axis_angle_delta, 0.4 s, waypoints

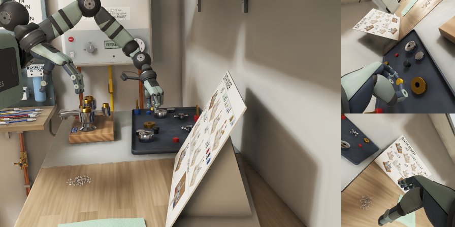R 402 -210 248, 0 0 -100, 100 0 0, 81, tips 13 -10 103, 18 89 104, 3 90 105, -11 90 102. L 538 275 69, 1 0 -100, -64 77 -1, 5, tips 14 -26 90, 15 -50 91, 5 -37 55, -8 -35 49. Base. Camera 804 -1101 433, -14 96 -26, 99 14 -2

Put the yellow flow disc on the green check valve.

right position: 0.0 0.0 0.0; rotation: 0.27 -0.96 0.00 0.1
left position: -11.1 -2.0 3.1; rotation: 0.04 0.07 -1.00 10.0; gripper: 0.0; thumb: 0.0 -0.4 -0.1; index: 0.0 0.3 -0.1; middle: 0.0 0.0 0.0; ring: 0.0 0.0 0.0
base: 0.0 0.0 0.0
